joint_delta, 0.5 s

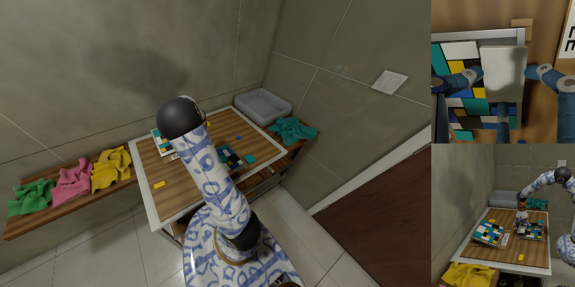R joints -22 33 -41 109 24 50 2, 477 -84 75, -5 -4 -100, 84 -53 -2, 60, tips 0 -37 146, 34 20 147, -32 19 146. Torso joints 527. Base. Head -30 48. Camera 9 111 710, 58 -34 -74, -50 -87 0

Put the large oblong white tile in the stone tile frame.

R580523516476493502410485t500506499i491495498m507497499 E501500
